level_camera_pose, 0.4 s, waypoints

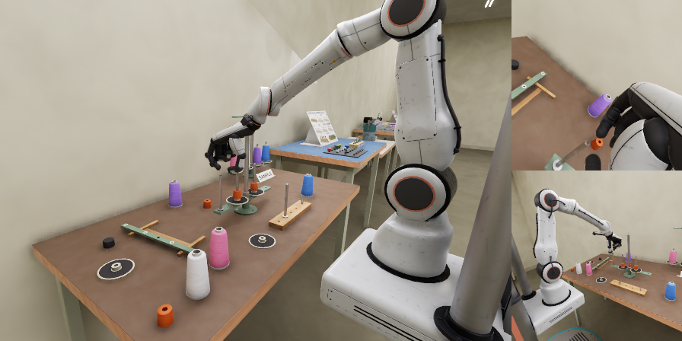R -105 252 887, -6 100 4, -89 -7 45, 15, tips 25 41 155, 25 92 156, 9 61 100, -15 58 88, -32 58 78. Base. Camera 458, 1 27 96, 100 -3 0
R474563472494600504411493545015t500500500i500500500m500500500r500500500l500500500 B500500500

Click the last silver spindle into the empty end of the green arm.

R502556475497600503412496547015i500501500m500500505r500499505l502498506
